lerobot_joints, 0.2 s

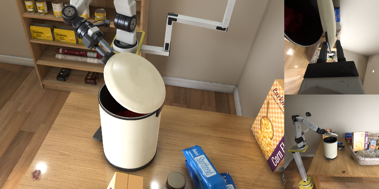R joints 19 5 112 69 73 -29, 541 28 500, 40 81 -44, 9 44 89, 23. Camera 1288 252 1014, -73 -9 -68, -16 99 4
{"j1.pos": 19.2, "j2.pos": 5.3, "j3.pos": 111.5, "j4.pos": 68.9, "j5.pos": 72.9, "j6.pos": -28.7, "grip.pos": 34}

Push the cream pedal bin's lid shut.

{"j1.pos": 23.4, "j2.pos": 10.6, "j3.pos": 115.2, "j4.pos": 74.7, "j5.pos": 77.2, "j6.pos": -38.1, "grip.pos": 34}
